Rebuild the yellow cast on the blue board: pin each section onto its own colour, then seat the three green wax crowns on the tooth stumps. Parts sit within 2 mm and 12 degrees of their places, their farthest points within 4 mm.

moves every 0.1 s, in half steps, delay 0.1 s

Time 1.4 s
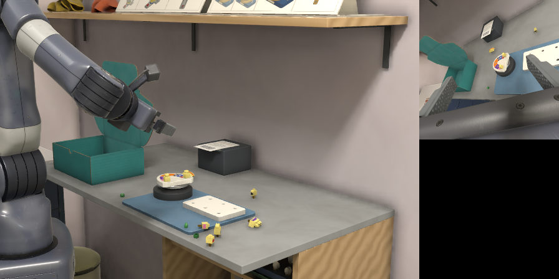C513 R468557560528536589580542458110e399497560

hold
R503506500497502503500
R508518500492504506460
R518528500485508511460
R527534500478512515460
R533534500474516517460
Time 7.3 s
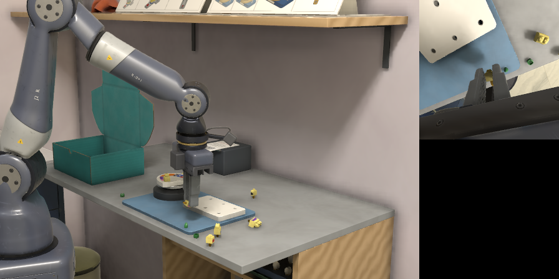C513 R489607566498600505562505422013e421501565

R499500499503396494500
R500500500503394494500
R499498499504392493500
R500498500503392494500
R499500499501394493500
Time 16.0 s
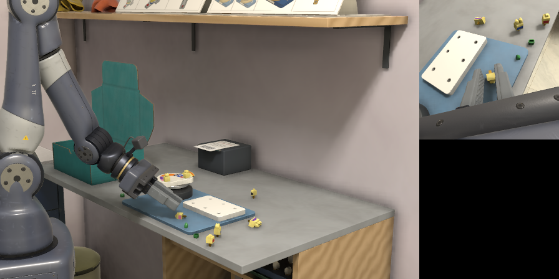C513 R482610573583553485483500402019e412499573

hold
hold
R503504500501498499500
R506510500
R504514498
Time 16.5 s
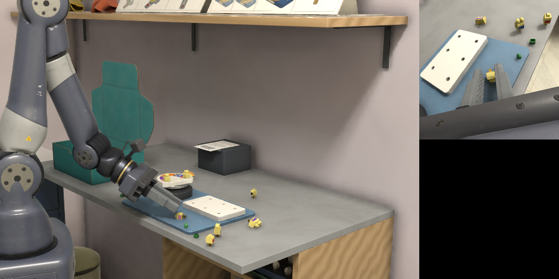C513 R483611573584552486483500401019e415499574

R501516499
R500514500
R500510500
hold
hold
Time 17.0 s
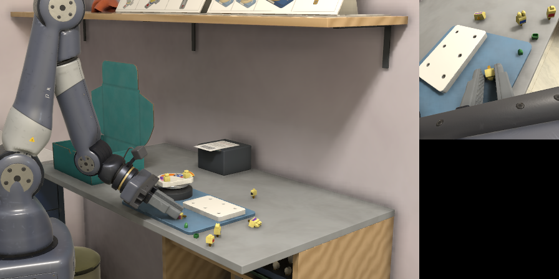C513 R483615573584552486483500401019e421501576

R500500497
R500500497500500500494
hold
hold
R500498500500500500495
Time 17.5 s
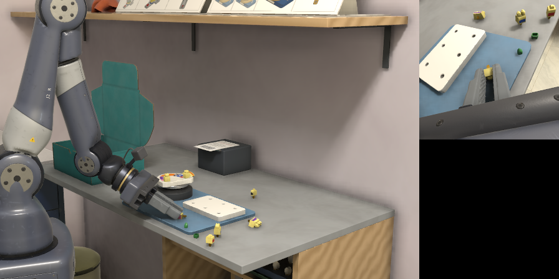C513 R483615573584552486483500401014e421501576

hold
hold
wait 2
R499490499
R499478501501500501500
R496462510500504506500
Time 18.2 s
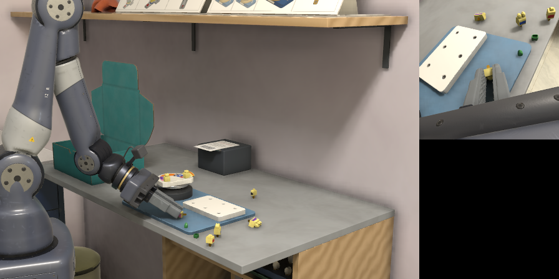C513 R483612573584552486483500401013e416500574

R494448519501506511500
R493446526501508514500
R492456530501510517500
R492464536500510518500
R489468536500512518500
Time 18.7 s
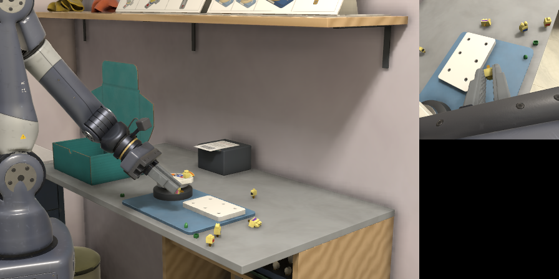C513 R481600580575562479476497403013e394497565

R485472543500514524500
R484476550499518528500
R484482548497518527500
R488488537501518520500
R494494519517530502500
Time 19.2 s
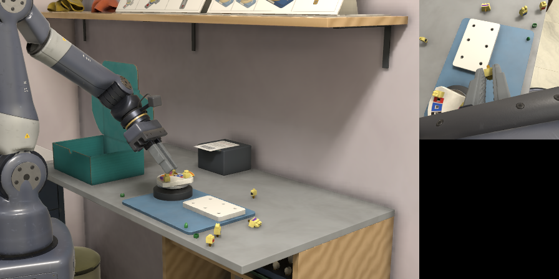C513 R478594592556576468462490408013e396497567

R499500504533548484500
R500500497542562474500
R500500497549572469500
R500500500552576469500
R500500500552574469500
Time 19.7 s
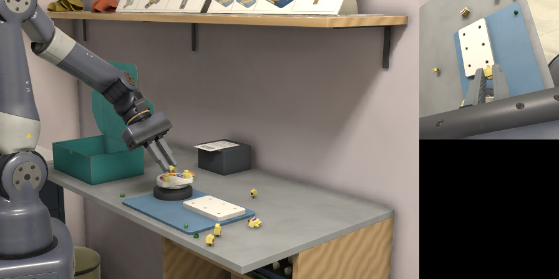C513 R477594593555577467421534449013e396497567

R501500499553576467500
R500500497555576469500
R500500500554576470500
R500498500552576469500
R501500499553576467500
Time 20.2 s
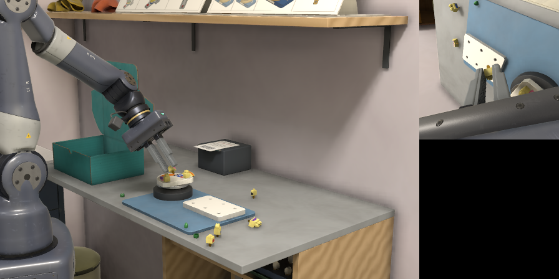C513 R477594593555577468430563532013e396497567

R500500497553576467500
R499500499552576469500
R500498500552576469500
R501498499553576467500
R500500497553576467500
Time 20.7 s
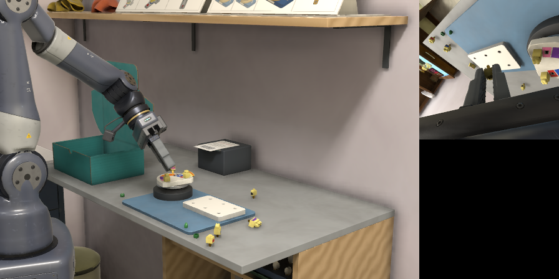C513 R477593593555577467493543590013e396497567

R499500499555576469500
R500500500555576469500
R501500499553576467500
R501500499551574470500
R500500500545566473500
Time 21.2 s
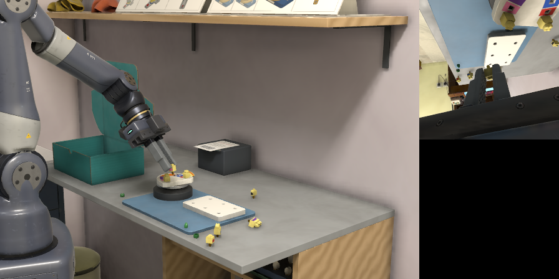C513 R477594593555577468562488577013e396497567

R499498501536554478500
R495496514518536495500
R492494530503522511500
R488494543495518520500
R486498549494518524500
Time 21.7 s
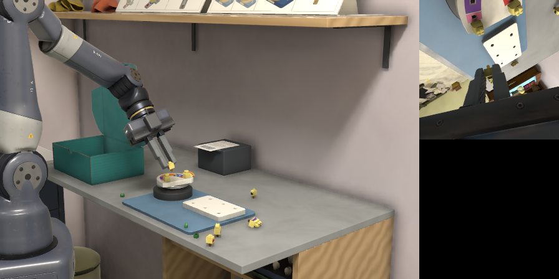C513 R476592599544581462584478550013e401497572

R484502553493520526500
R486506549493518523500
R487516539492514517500
R490526526495512512500
R496526513
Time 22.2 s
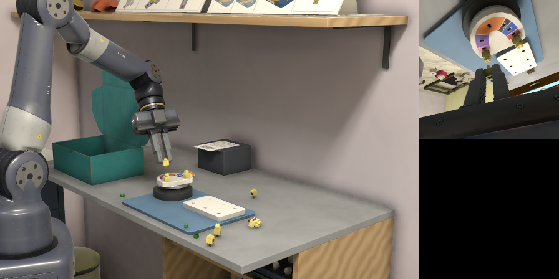C513 R472596611522584451593497537013e413501586

R499520501500502503500
hold
R500502497
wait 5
R500500497
hold
hold
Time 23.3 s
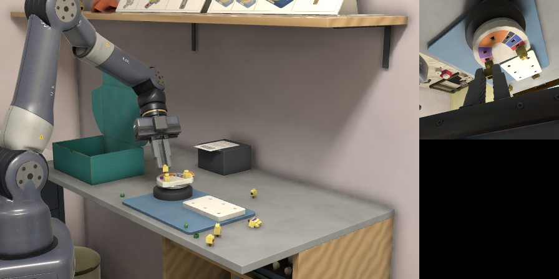C513 R472599611521585451593498537013e414502588

R501500499
R501502499
R501504499
R500506497
R500506497
R500504497
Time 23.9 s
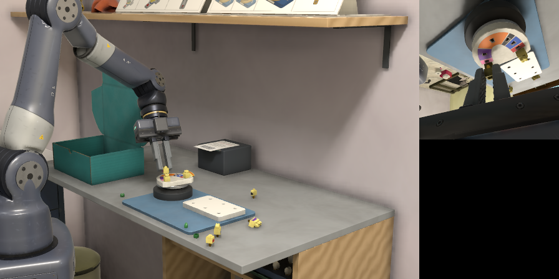C513 R473600611521585451593498537013e415502589

R499502499
R499504499
R499506499
R500506497
R500504497
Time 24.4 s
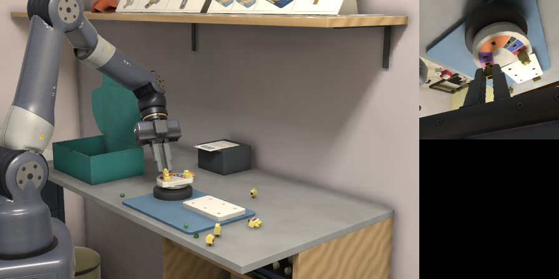C513 R472601611521585451593499537013e415502589

R500504497
hold
R501502499
R501500499
hold
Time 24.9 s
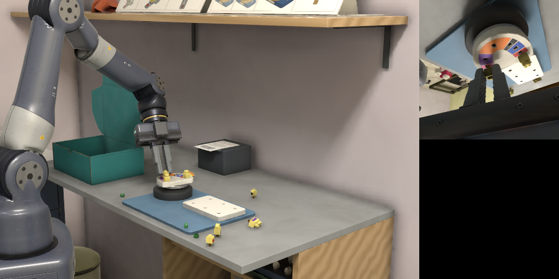C513 R473602611521585451593499537013e416503589

hold
R500504497501500499490
R500510497
R500512497
R501512499
R501510499501500501500
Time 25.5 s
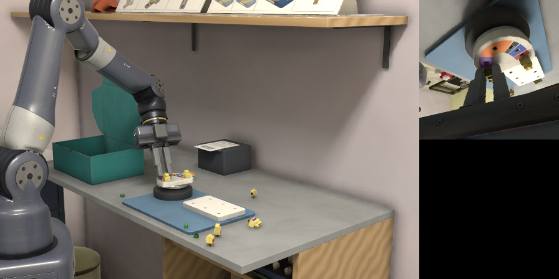C513 R472604611521585451593498536013e416503590

R500508497
R500510497
hold
R501504499
R501500499500500500500
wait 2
R501500499500500500510
R501500499500500500506
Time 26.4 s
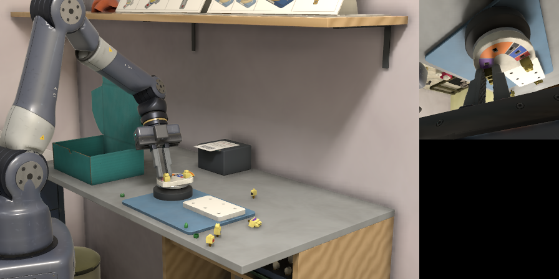C513 R473604611520585451593498536013e416503590

hold
hold
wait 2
R499486499
R500468497
R501452490500494503500
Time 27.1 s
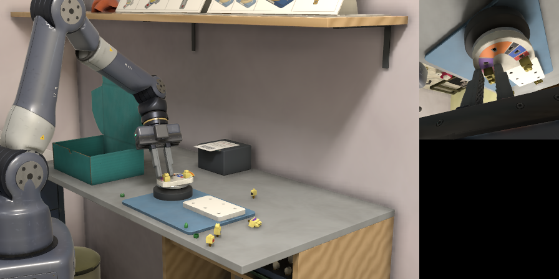C513 R473602611520585451593498536019e415502589

R506446481502486507504
R510460468505478512500
R513482461504470517500
R515494457504466517500
R515498457504466517500
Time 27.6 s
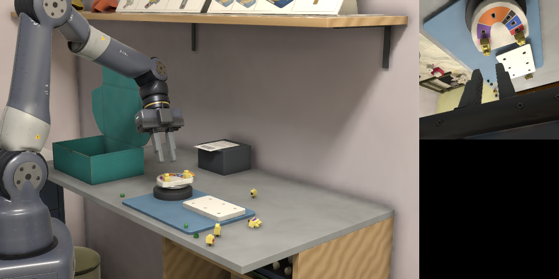C513 R475593604520588457584507554023e409499579

R515498457505466515500
R516498455505466515500
R515498457505466515500
R515500457506464514500
R515498457505464512500
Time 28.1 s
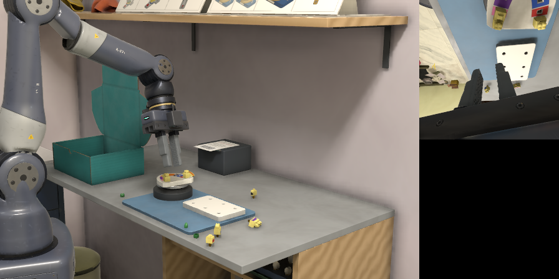C513 R479593592519593468561515578023e405498572

R515500457505464512500
R515502457506462511500
R515502457505462510500
R515502457505462510500
R515502457506462508500
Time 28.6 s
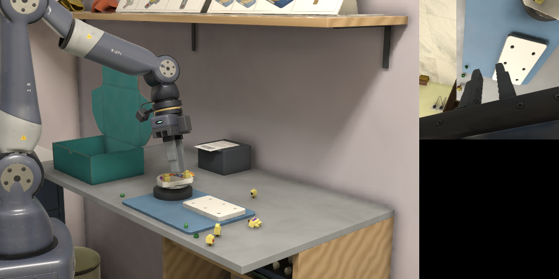C513 R483593581518596479529516594023e403497568

R515502457505462507500
R515504457505464507500
R516506458506462505500
R515506457506462505500
R515504457504462504500
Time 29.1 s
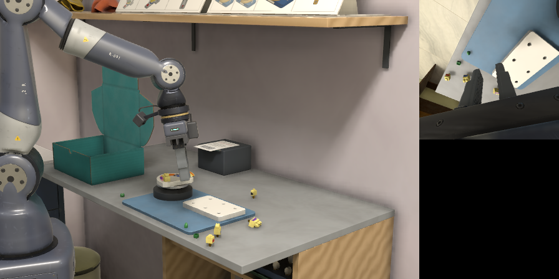C513 R487595569517598490494511599023e405497566

R515506457506462503500
R515508457506462503500
R515508457504462501500
R515510457506460500500
R515510457506462500500
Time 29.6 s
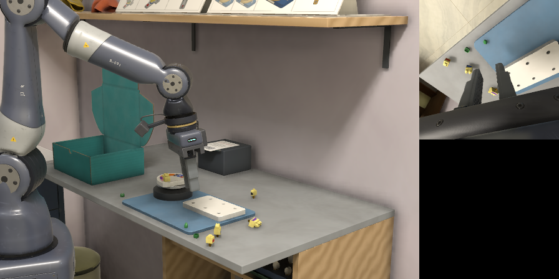C513 R491597558515599501459505591023e410498563

R515512457506462500500
R515514457507462498500
R515516457507462495500
R513518458507462495500
R513520458507462495500
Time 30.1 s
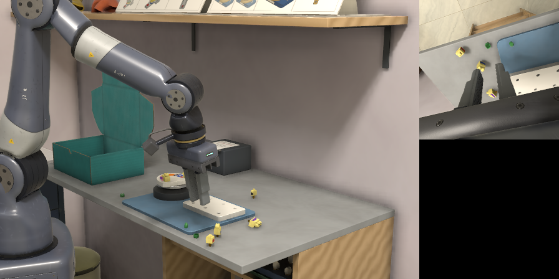C513 R495601546514598513430501571023e419500558

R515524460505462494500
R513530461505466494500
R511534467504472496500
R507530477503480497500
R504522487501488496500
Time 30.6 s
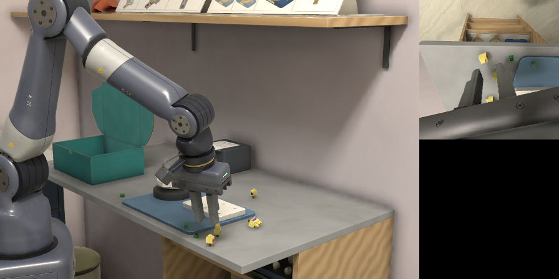C513 R499608536512597523411501546023e429505550

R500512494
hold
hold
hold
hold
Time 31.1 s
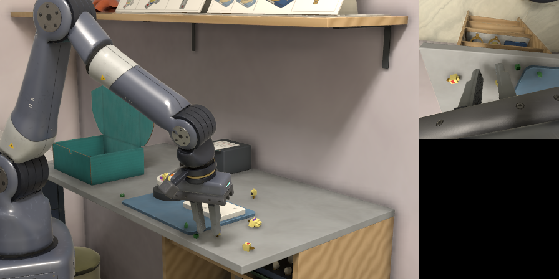C513 R499611535513596523410502543023e429505549

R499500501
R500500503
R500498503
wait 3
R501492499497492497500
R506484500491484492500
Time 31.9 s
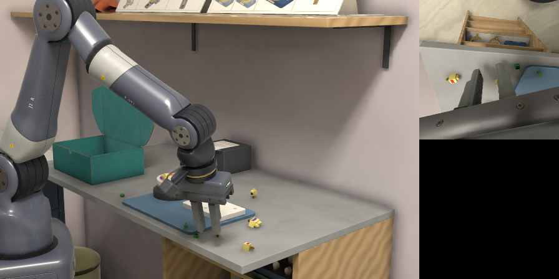C513 R499610535513596523410502543023e429505550

R510482498487476488500
R513482498485472487497
R514486496482470487500
R513490498481470485500
R513492498481470485500
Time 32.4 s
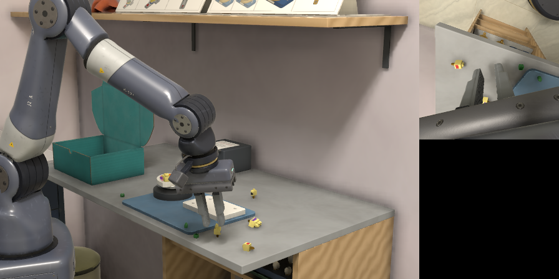C513 R502606535519597514403517518020e426503553

R514492496479468487500
R514494496480468490500
R513496498480470490500
R513498498480470490500
R514498496478470491500
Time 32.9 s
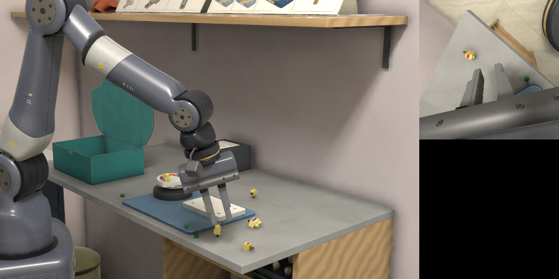C513 R506605534528596502405528485020e424502555

R514498496478470491500
R513500498478470491500
R513502498477472493500
R514502496476472494500
R514504496476472494500
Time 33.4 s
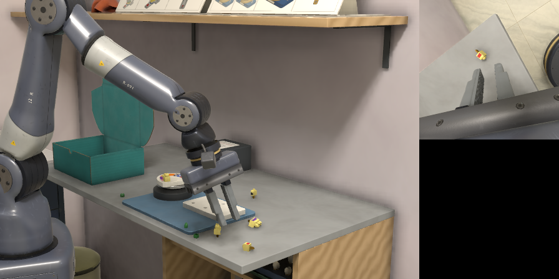C513 R511605533536593490417527451020e424502557

R514504496476470494500
R513506498474470496500
R513508498473472497500
R513510498473472497500
R514512496474474499500
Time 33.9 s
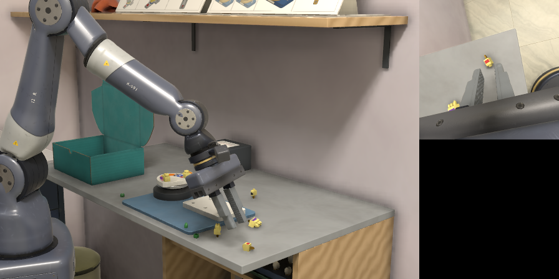C513 R514607533543588480433516427020e426503559

R511516497477476498500
R508518497479478500500
R507518498483484501500
R505518497489490501500
R501512499
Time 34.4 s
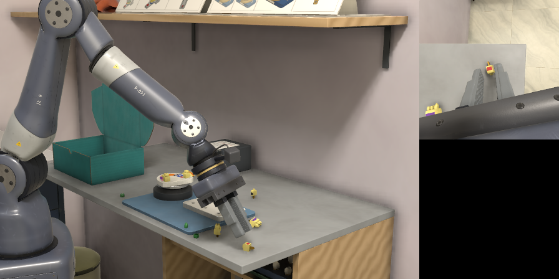C513 R517611532548583472449500414020e431504559

R500504500499498499500
hold
hold
R499504499
R500512500
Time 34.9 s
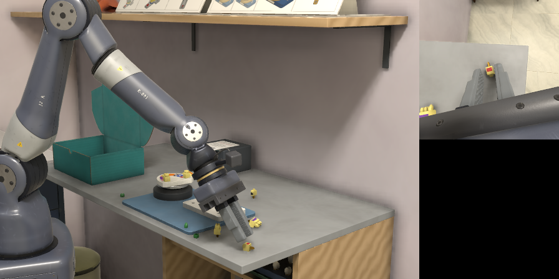C513 R518613532548583472450499413020e431505559

R500516500
R499516501
R497512500
R499508499
hold
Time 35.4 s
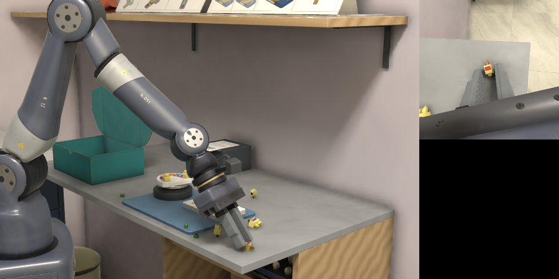C513 R518617532548583472450499413020e434506558

R500500500
R500500500500502500494
hold
R500500500500500500494
hold
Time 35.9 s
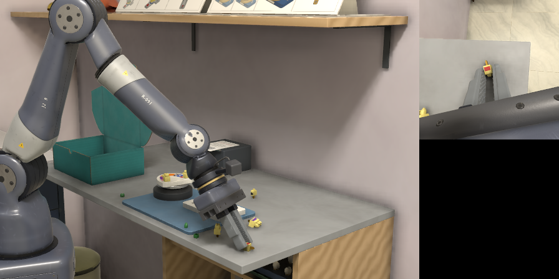C513 R518617532548583471450499414011e434506558

R497498500500500500497
hold
R500500500501500499497
R500500500
hold
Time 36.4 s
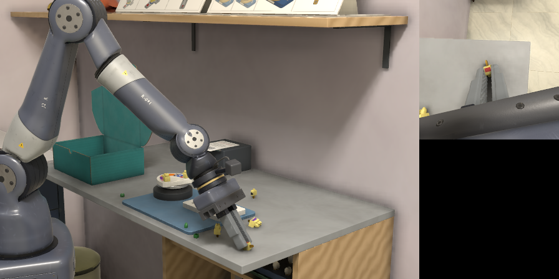C513 R518617532549583472450500414010e434506558

R499498499500500500497
hold
hold
R499490501
R493478507
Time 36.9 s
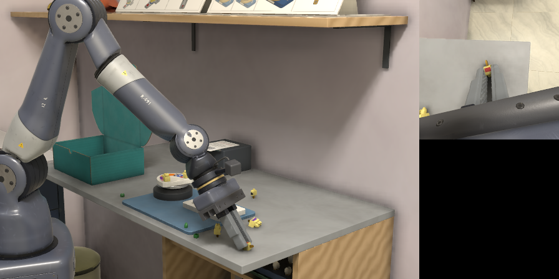C513 R518617532548583472450500414010e433506558

R475464528502504504500
R453460552505508507500
R437466570506510508500
R429476579508510510500
R427486582508510510500
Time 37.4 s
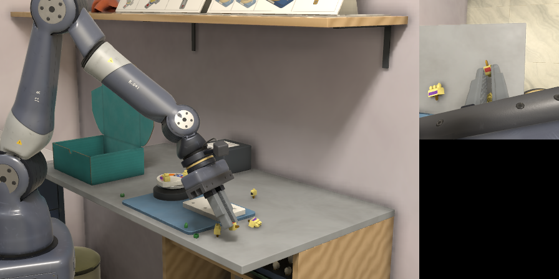C513 R507608544543586472445500417010e419500565

R425494583508512510500
R424502585509512511500
R425510583508512512500
R435520573506510511500
R447526560505508507500
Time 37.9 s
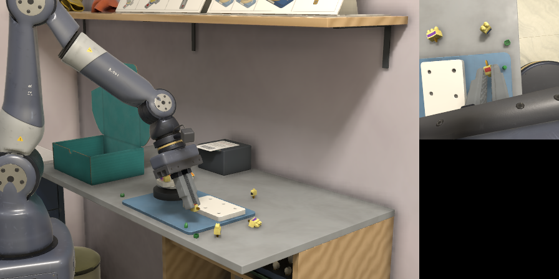C513 R487608566532591473436500423010e408498569

R465524539503506505500
R481520521
R493512507
hold
R499500499
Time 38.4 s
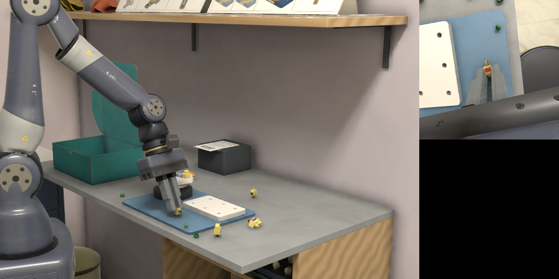C513 R481613574529592474434500425010e409498570

hold
hold
hold
R501500499
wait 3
R500504500501502501500
R500506500
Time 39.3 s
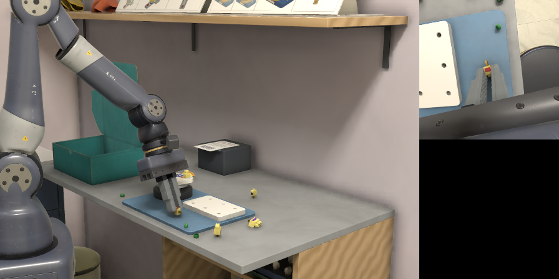C513 R481614574528592474433500426010e410498571

R500506500
R499506499
hold
R501502499500500500506
R500502500
